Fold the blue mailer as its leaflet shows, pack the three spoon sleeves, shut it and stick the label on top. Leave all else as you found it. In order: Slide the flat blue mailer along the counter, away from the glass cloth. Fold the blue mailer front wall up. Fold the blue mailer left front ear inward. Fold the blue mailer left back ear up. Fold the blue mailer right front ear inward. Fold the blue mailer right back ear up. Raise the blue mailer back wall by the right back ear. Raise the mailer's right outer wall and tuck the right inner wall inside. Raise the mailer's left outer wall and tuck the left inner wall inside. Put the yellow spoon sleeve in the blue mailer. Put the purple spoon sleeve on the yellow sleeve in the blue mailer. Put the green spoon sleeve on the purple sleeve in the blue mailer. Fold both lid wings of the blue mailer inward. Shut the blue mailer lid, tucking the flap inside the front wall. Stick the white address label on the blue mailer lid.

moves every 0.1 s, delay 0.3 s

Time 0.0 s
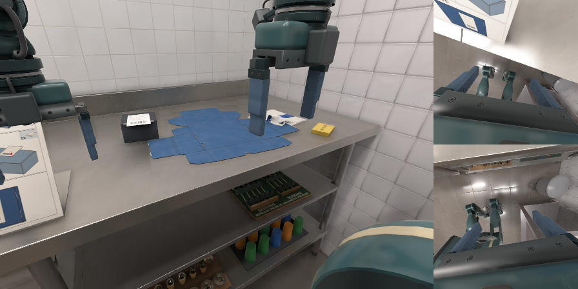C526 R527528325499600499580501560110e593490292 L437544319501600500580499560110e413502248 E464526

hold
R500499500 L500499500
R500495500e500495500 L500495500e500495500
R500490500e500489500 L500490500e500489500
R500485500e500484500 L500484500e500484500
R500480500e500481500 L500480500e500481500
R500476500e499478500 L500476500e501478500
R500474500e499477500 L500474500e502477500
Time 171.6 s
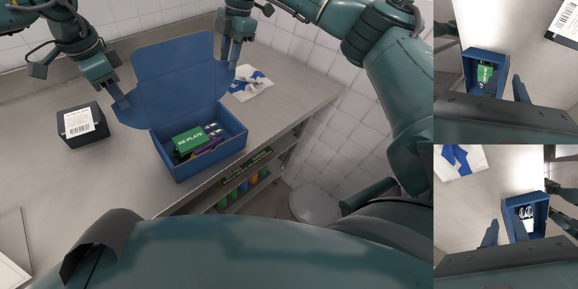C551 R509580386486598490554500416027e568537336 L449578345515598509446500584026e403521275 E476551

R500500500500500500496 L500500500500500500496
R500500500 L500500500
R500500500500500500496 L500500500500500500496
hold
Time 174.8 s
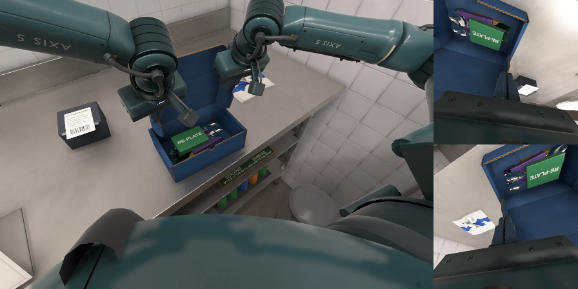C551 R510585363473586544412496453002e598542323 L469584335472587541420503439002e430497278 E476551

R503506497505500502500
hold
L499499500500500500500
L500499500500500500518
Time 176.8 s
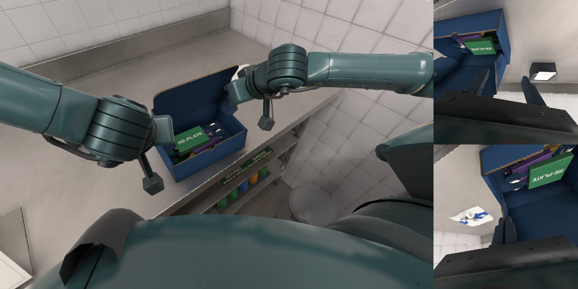C551 R512589360465575556413495452002e606544316 L466583325491575565400492496072e419492270 E476551

L498506510510538511500e447544486
L500508512513538511506e453548485
L504509514515537512500e462550487
L507511515517536512500e471550490
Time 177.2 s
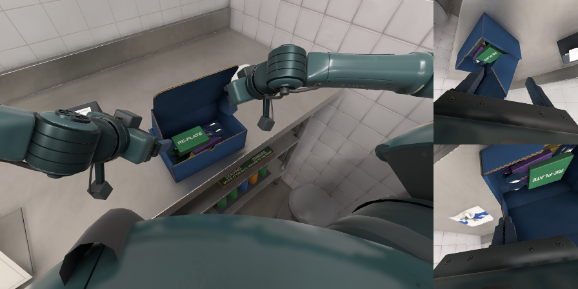C551 R512589360465575556413495452002e606544316 L465585327515570570412477542091e405498265 E476551

L508511515514527509500e482542495
L508510513508513504500e494531502
L508508511e502520507
L506507509500500500497e502514506
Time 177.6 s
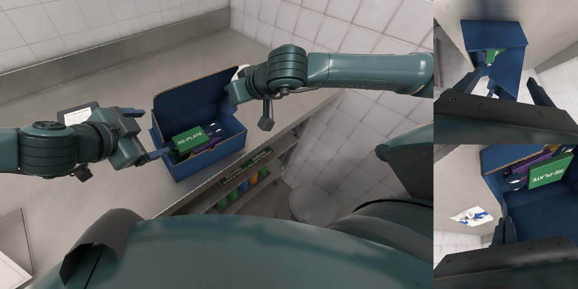C551 R512589360465575556413495452002e606544316 L467589334542559569451451572097e388522260 E476551

L503505506
L501502503500500500497
hold
L500500500500500500497
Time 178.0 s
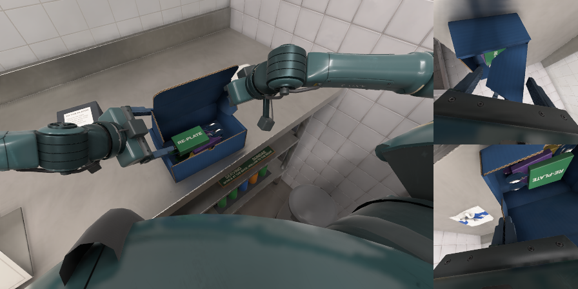C551 R512589360465575556413495452002e606544316 L469592337544558569453449572094e388528262 E476551

L500500500
L500500500500500500497
hold
L500500500500500500497
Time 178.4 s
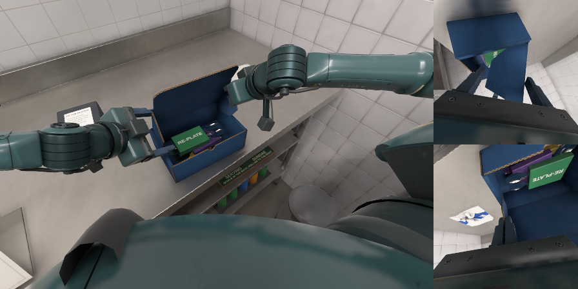C551 R512589360465575556413495452002e606544316 L469592337544557569454449572088e388529263 E476551

hold
L500500501500500500497
hold
L500500500500500500497
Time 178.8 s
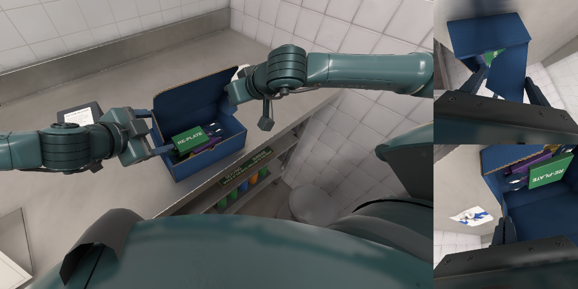C551 R512589360465575556413495452002e606544316 L469592337544557569454449572082e388529263 E476551

hold
L500501500500500500497
hold
L500501499500500500497
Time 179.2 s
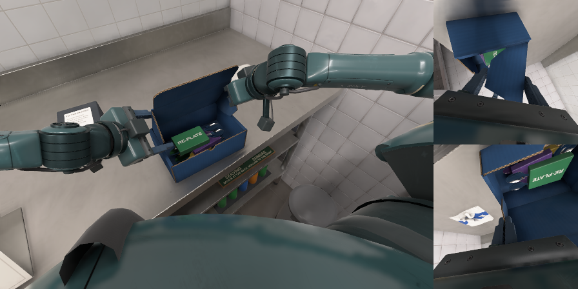C551 R512589360465575556413495452002e606544316 L469592337544557569454448572076e388529262 E476551

hold
hold
L500501500
hold
hold
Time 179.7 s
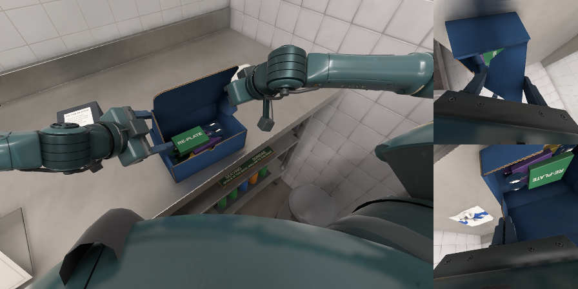C551 R512589360465575556413495451002e606544316 L469592338543557570453448572073e388529262 E476551

R501501501499501499518
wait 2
R499500500500500500500
R500498499500500500512
R504490492
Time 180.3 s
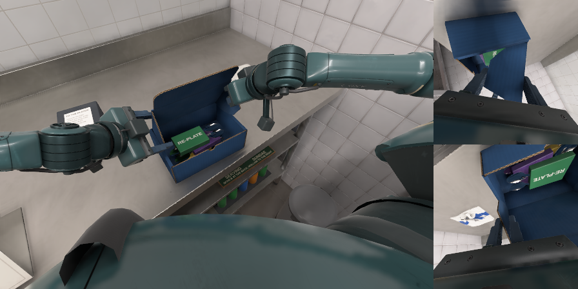C551 R512589360466576556412496452020e605544316 L469592337543557570454448572073e388529262 E476551

R510483489500500500507
R518484497
R524489510500500500507
R530490519
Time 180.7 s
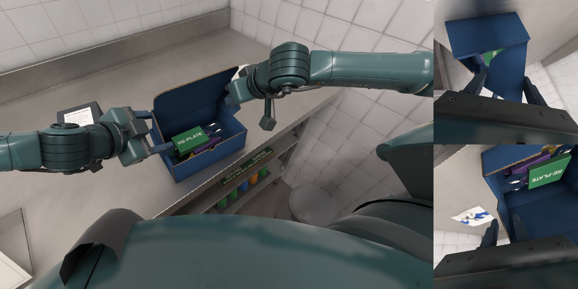C551 R514586357466576556412496452036e608543315 L469592337544557570454448572073e388529262 E476551

R531485523500497498505
R519476524499487488500
R503468522498476478505e483491523
R487464518497469473500e468488537 Le500500500
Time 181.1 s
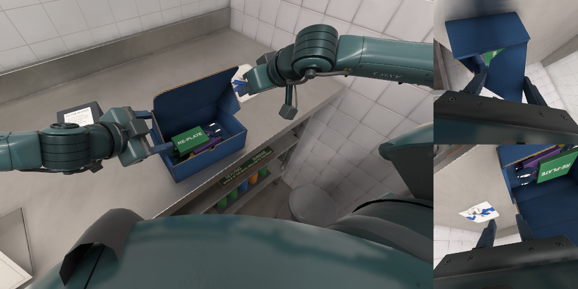C551 R525580363466576556413496451048e615540306 L469592337544557570454448572073e388529262 E476551

R479464513496466474503
R470470506495465476500
R463479500494464477500
R459492491494464479500
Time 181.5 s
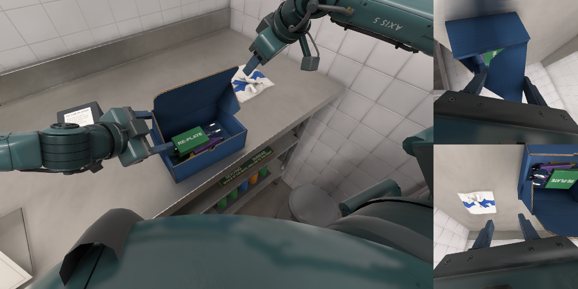C551 R523566371474588541441519421056e604535318 L469592337544557570453448572073e388529262 E476551

R458502484493463481503
R460507481491463484500
R462507481490462485500
R468506483489462488500
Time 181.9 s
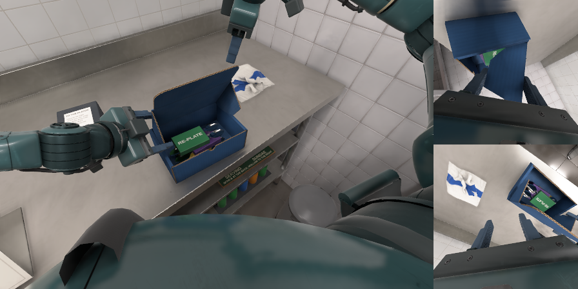C551 R507562368486597522495521402059e583530331 L469592337544557570454448572073e388529262 E476551

R475505486489465490500e463491506
R487503493493479495500e480491502
R495501498497492498500
hold
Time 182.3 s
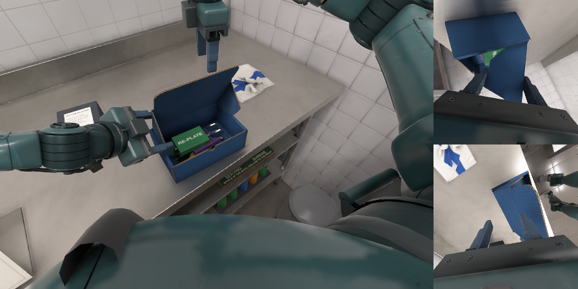C551 R493564361498600502548503412059e564527336 L469592337544557570454448572073e388529262 E476551

hold
hold
R501501500 L500501500499500500490
R505505496 L500501500499500500490
R508509491499500499500 L500501500499500500490
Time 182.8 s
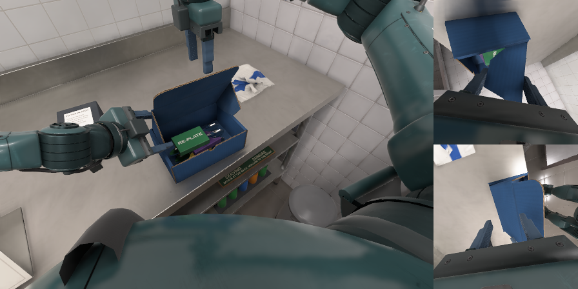C551 R492564361500600500554499416059e562526337 L469592337544557570454448572073e388529262 E476551

R509510489498501499500
R508510490498501499507
R506512492497500498500
R505516493496500497515
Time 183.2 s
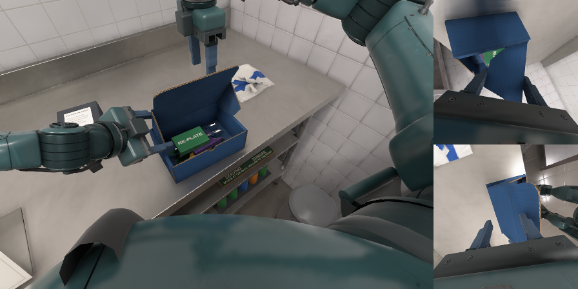C551 R495567358501600498554498416059e565528336 L469592337544557569453448572072e388529262 E476551

R505519493495499497500
R505520492496499497500
R506521493497500497500
R505521494497500498500
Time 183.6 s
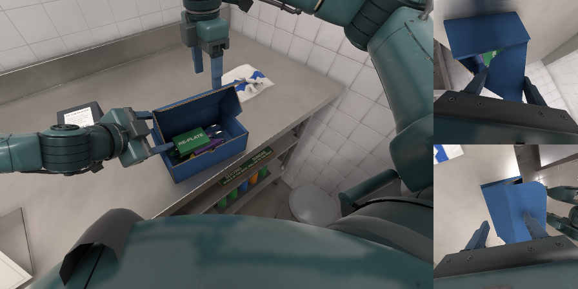C551 R496571355503600494553494415073e566529336 L470592337545556570455447572072e388530262 E476551

R503520498
R501521501498499498493
R500520503500499499500
R499518504503499501484
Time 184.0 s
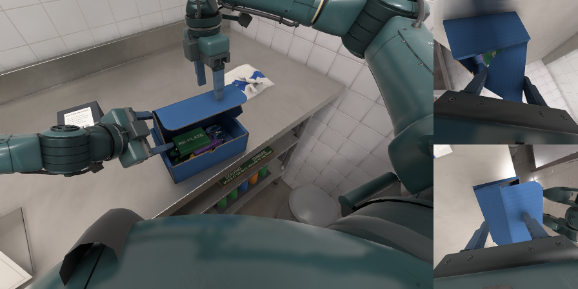C551 R498579353506599490553488416073e566533337 L470592337545556570455446571072e388530262 E476551

R500515504507500504500
R499512505510500506488
R499509505512500507500
R498507506513500508492
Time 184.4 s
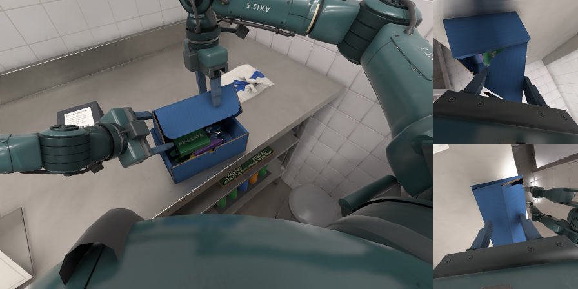C551 R497584354505600493553491416055e567535337 L470592337545556570454448572072e388530262 E476551

R498506506512500508500 L499501501499499501500
R498506505510500507496 L500501501499499501514
R498505505509500505500 L500500501499500500500
R498504504507500504500 L500498500499501500519e501498500
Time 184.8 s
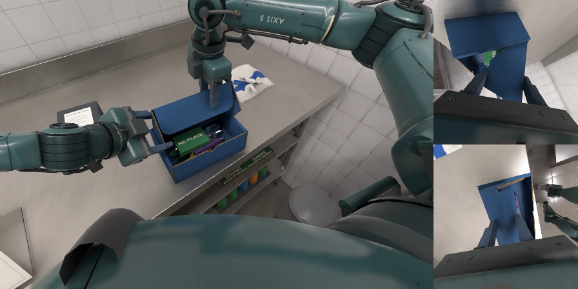C551 R496586355494599509553511416038e574537335 L469592338544557570453448572072e388529262 E476551

R500505502507500504500 L497495496e494501493
R502507499507501504500 L493491490e489503486
R505511495511501506500 L487483481e484500476
R507515492514500508500 L481479474500499501491e482491469
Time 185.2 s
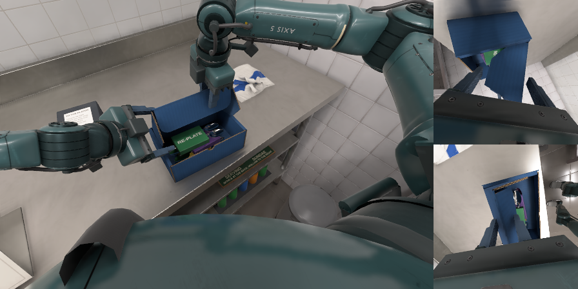C551 R496587356487597520552524418034e578538334 L469591337544557569454449572096e387529261 E476551

R507517492516500510500 L471486485501494508500e487487476
R507518493516500510500 L461500501502489515480e495489489
R506519494516500510500 L449509513502487519500
R505520495516500510500 L439511516501486520481
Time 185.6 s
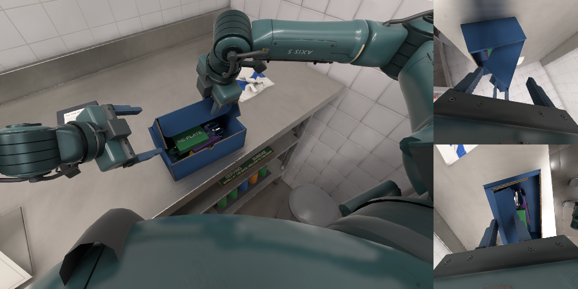C551 R498591353476590538548544424035e587541330 L461584329540559571454446570087e380527251 E476551

R504520495517501510500 L432512516501486520500e498494494
R504519495514500508511 L431512516501486520483e499494496
R505514493500500500500 L434510515500486520500
R506508492485500491520e493489506 L441509513499486520490
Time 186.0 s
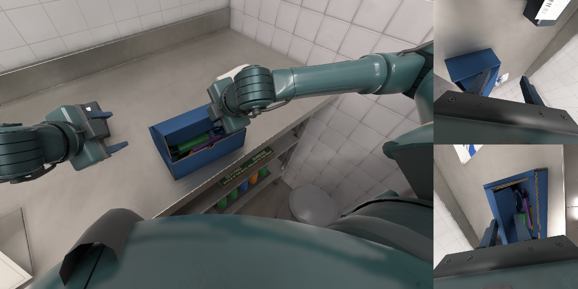C551 R500598350464574557540568438035e594548325 L437589334508564577458432561059e379524248 E476551

R505504491478500486500 L449506510499486520500
R505503490478500486517 L459505508499487519500
R506504489481500489500 L477503504499491512500
R505504491485500491507
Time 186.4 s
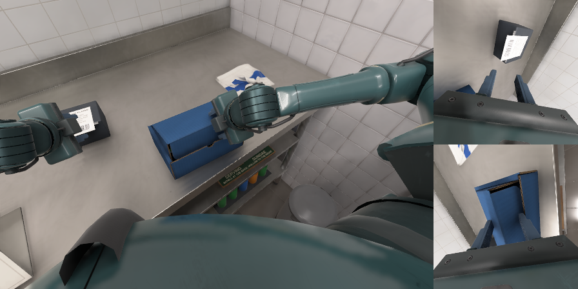C551 R502601347468580551543560433059e595548324 L414592340479562575466423554041e380523249 E476551

R504506492486500492500
R504507493487500492500 L500500500
R503509495487500492500
R502510496488500492500
